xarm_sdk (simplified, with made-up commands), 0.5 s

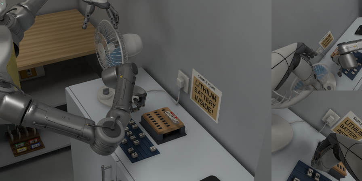R 599 81 874, 0 0 -100, 95 32 0, 5, tips 16 35 134, 18 65 136, 7 47 73, -11 44 65. L 464 145 1248, 0 0 -100, -100 0 0, 104, tips 9 10 133, 25 -112 135, 6 -113 135, -11 -113 131. Base. Camera 355 -1420 1990, 13 82 -56, 99 -16 1
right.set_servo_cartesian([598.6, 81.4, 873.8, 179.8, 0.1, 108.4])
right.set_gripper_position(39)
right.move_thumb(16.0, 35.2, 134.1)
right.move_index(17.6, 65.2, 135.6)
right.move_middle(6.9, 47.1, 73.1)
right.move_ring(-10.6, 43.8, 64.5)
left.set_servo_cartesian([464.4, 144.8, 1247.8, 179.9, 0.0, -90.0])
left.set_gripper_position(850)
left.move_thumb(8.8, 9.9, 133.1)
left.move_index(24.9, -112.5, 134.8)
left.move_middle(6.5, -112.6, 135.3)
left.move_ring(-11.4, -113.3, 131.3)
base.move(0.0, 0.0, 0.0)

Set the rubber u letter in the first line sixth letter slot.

right.set_servo_cartesian([699.7, 62.8, 897.2, 179.8, 0.1, 108.4])
right.set_gripper_position(0)
right.move_thumb(17.7, 52.6, 128.4)
right.move_index(19.9, 48.5, 129.7)
right.move_middle(6.9, 48.1, 68.1)
right.move_ring(-10.6, 45.6, 60.5)
left.set_servo_cartesian([464.7, 144.8, 1247.8, 179.9, 0.1, -90.0])
base.move(0.1, 0.0, 0.0)
